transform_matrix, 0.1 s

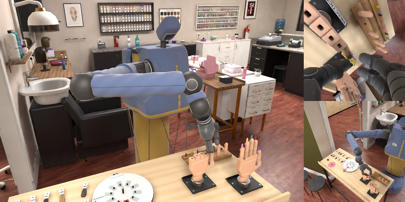R 730 -167 203, -11 47 -88, -63 65 42, 14, tips 0 -19 176, 15 18 178, -15 17 178. Base. Camera 1357 -831 767, -81 45 -36, 50 87 -2
matrix: -0.771 -0.628 -0.108 0.730 -0.598 0.653 0.465 -0.167 -0.222 0.423 -0.879 0.203; gripper: 0.014; thumb: 0.000 -0.019 0.176; index: 0.015 0.018 0.178; middle: -0.015 0.017 0.178
base: 0.000 0.000 0.000

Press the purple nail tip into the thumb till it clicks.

matrix: -0.788 -0.609 -0.090 0.731 -0.573 0.670 0.473 -0.169 -0.227 0.424 -0.877 0.215; thumb: 0.000 -0.020 0.176; index: 0.015 0.018 0.179
